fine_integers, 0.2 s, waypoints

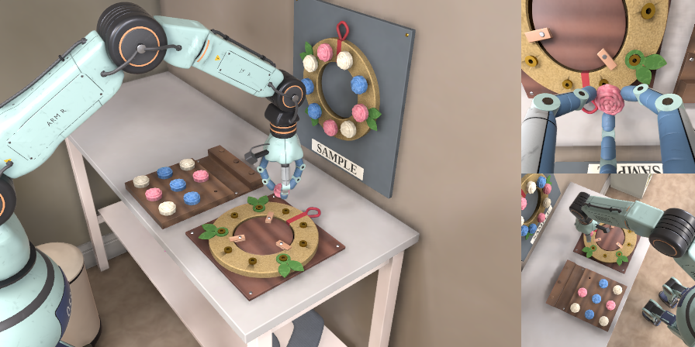R 568 121 75, -1 0 -100, 18 98 0, 34, tips 0 -25 146, 22 13 146, -21 13 146. Base. Camera 253 -860 790, 22 81 -55, 96 -27 -2
56813,12144,7533,-2813,-31219,-7,3449,0,-2487,14626,2242,1344,14587,-2115,1278,14591,0,0,0

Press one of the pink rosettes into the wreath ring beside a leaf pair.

57378,11567,7533,-2829,-31269,35,1924,0,-2054,14488,1742,844,14387,-1715,878,14391,0,4,0
